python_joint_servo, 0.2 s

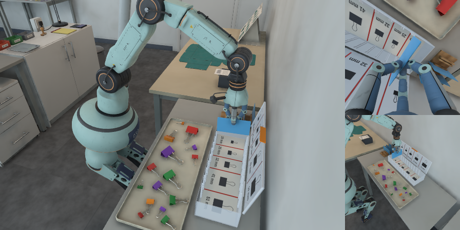R joints 11 19 91 2 56 -97, 506 -99 142, 7 -1 -100, 9 100 -1, 0, tips 0 -8 146, 5 4 145, -5 4 146. Torso joints 161. Base. Camera 443 -885 714, -19 79 -59, 97 23 0
arm.servo_j([0.194, 0.324, 1.581, 0.043, 0.979, -1.695])
arm.gripper.move(0.000)
arm.move_thumb(0.000, -0.008, 0.146)
arm.move_index(0.005, 0.004, 0.145)
arm.move_middle(-0.005, 0.004, 0.146)
torso.move(0.161)
base.move(0.000, 0.000, 0.000)

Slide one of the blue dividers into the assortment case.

arm.servo_j([0.195, 0.324, 1.595, 0.043, 0.964, -1.697])
arm.gripper.move(0.044)
arm.move_thumb(0.000, 0.023, 0.123)
arm.move_index(-0.030, -0.017, 0.108)
arm.move_middle(0.030, -0.017, 0.108)
